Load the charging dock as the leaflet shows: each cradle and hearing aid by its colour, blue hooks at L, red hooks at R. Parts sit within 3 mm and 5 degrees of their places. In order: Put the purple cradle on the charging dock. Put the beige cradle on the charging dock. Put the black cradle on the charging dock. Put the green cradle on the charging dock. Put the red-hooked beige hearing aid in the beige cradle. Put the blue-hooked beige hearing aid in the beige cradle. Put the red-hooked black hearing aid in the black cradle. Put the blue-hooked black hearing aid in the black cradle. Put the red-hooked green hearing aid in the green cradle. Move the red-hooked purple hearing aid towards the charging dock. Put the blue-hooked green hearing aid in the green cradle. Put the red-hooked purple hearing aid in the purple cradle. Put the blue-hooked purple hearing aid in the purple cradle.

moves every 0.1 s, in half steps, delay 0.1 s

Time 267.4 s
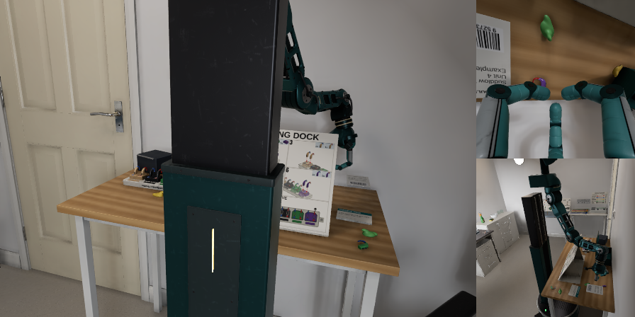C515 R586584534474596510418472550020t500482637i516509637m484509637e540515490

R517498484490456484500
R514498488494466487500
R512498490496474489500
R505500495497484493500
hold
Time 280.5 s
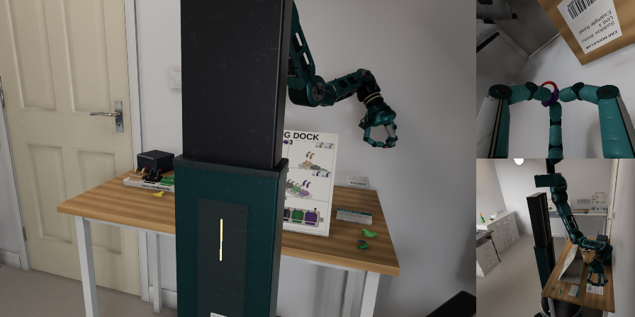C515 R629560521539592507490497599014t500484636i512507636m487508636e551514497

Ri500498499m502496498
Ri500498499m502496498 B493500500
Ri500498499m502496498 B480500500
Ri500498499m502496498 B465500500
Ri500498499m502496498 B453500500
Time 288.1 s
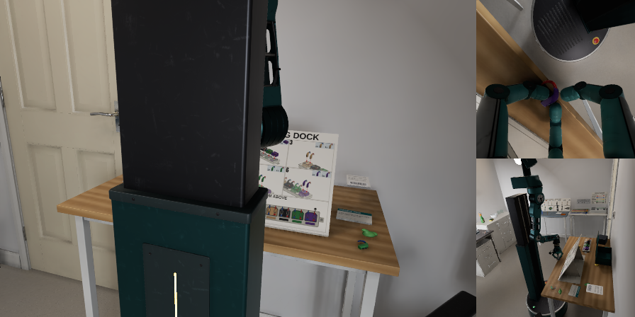C515 R486611453500600500401500490020t500480637i515508635m485509636e510526408

hold
hold
R500492500
R500476500
R510464500496506499500
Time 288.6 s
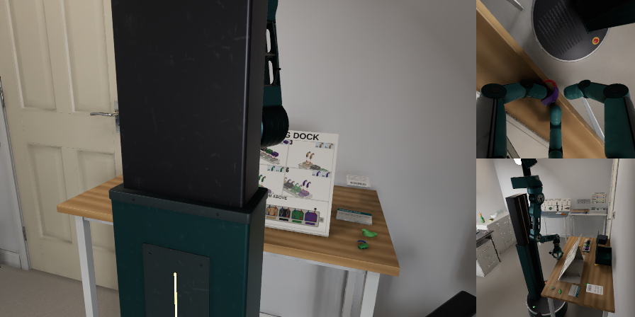C515 R486611453500600500400500490029t500477636i519511636m480511636e510526408

R533464497491516494500
R558470495486528488500
R577478490481538483500
R587484488477548482500
R594488485480556485500
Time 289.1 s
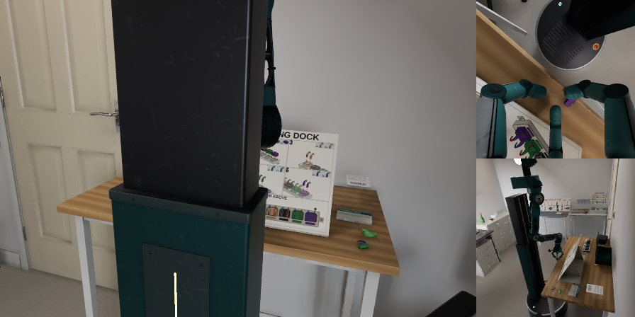C515 R500602451507599487401508513029t500476636i519511636m480511636e506525404

R594490483486560486500
R595492479492562485500
R593492479496562485500
R593492479502562488500
R597494479504556490500
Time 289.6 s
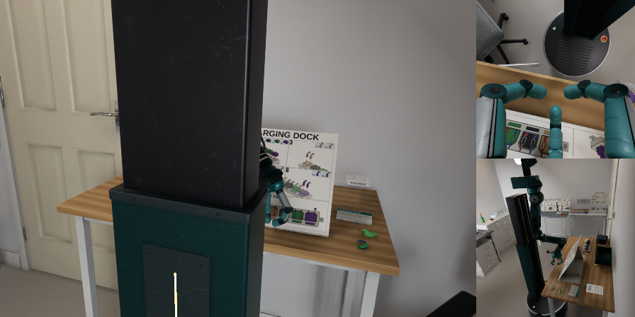C515 R524599445505596474424521561029t500476636i519511636m480511636e494527408

R601496478505550495500
R607498479510540502500
R615500478515526509500
R623504480520502511500
R628506485526472514500
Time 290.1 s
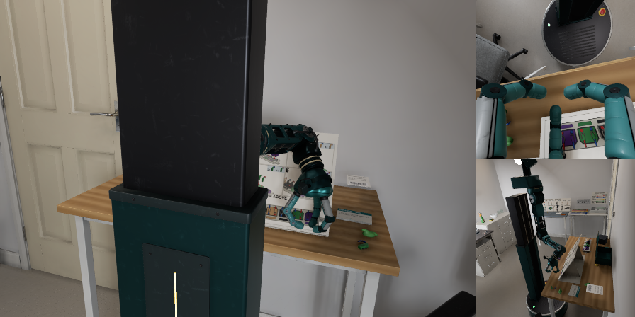C515 R551599439493598484450511586029t500476636i519511636m480511636e496528421

R622508488527450510500
R605508491520438501500
R584508496515438492500
R567506499510446487500
R555504499506456487500
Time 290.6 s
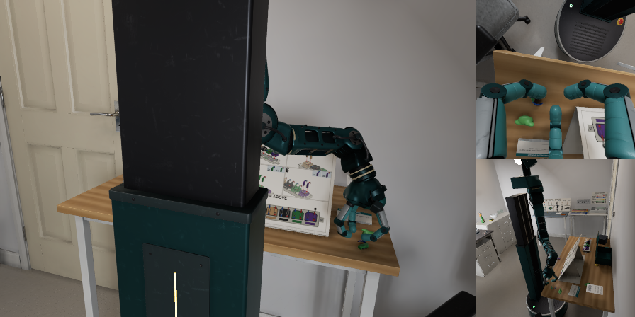C515 R578601436492600499417494555029t500476636i519511636m480511636e507527426

R542502501504464487500
R530502501502476488500
R514502500501488494500
hold
hold
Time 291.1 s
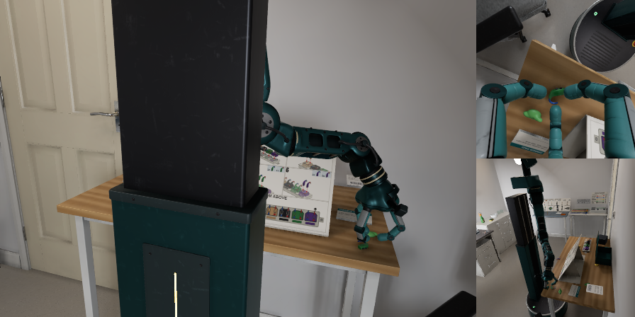C515 R586602436499600500406499535029t500476636i519511636m480511636e509527425

R500498502506512501500t500499500i502501500m498501500
R500498502514522502500t500493500i507504500m493504500
R502498500520534503500
R502498500524542504500
R504496503527552507500
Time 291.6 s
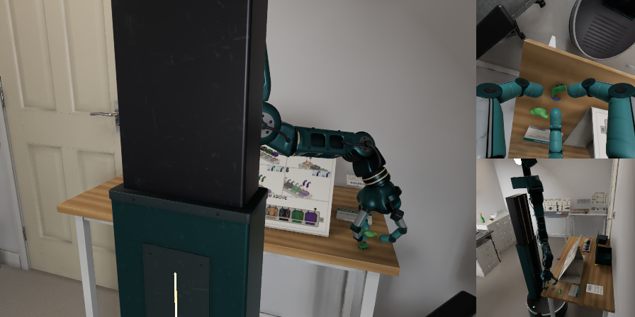C515 R587601436499599511414493551042t500470636i525514636m475515636e509527425

R504494503529558509500
R504496503529562509500
R504496503531564509500
R504496503531564509500
R504496503529564511500
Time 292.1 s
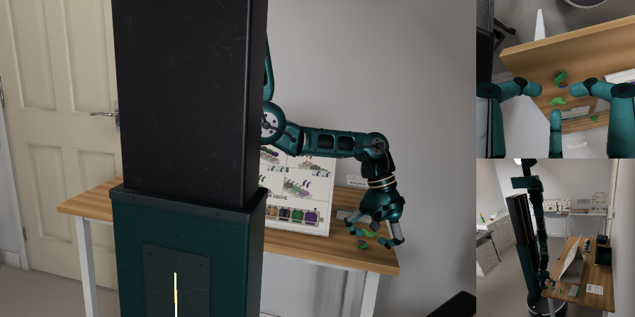C515 R588600438506593537454469583045t500469636i526515636m474515636e512526424

R502496502526566512500
R502496502526566512500
R503496505526566512500
R502498502524566512500
R502498502524566514500
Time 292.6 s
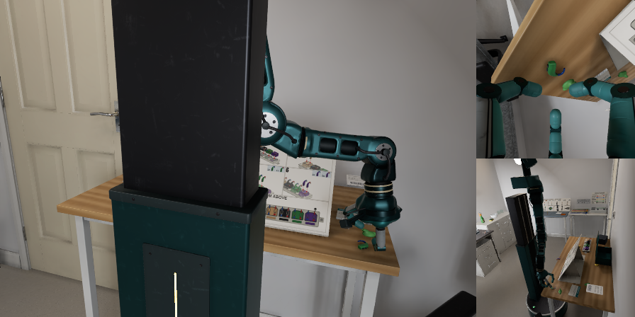C515 R589599439525583550512446583045t500469636i526515636m474515636e513526422

R502498502524566516500
R504498503522566516500
R503498505520566515500
R501500504519566517500
R502500502517566519500
